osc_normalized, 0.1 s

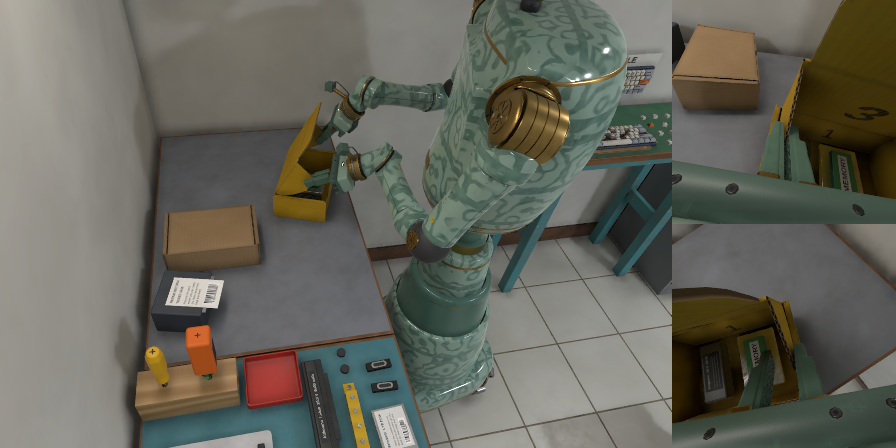R 431 -210 139, 60 -1 -80, -5 -100 -3, 22. L 433 -16 135, 89 3 -45, 4 -100 2, 3. Base. Camera 288 948 990, 5 -69 -72, -99 -13 6

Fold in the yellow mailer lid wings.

[-0.049, -0.023, 0.049, 0.000, 0.000, 0.000, 0.55, 0.000, 0.000, 0.000, 0.000, 0.000, 0.000, 0.92, 0.000, 0.000, 0.000]
